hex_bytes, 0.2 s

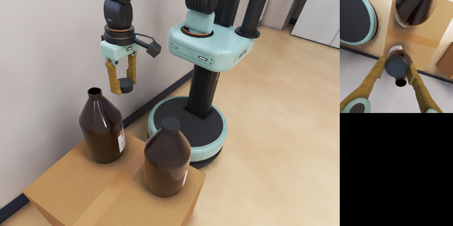R -99 328 458, -2 100 0, -52 -1 -86, 45. Camera 975, 5 68 73, 100 -7 0

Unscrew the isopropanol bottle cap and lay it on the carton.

94A74398F80D80CD3CA56
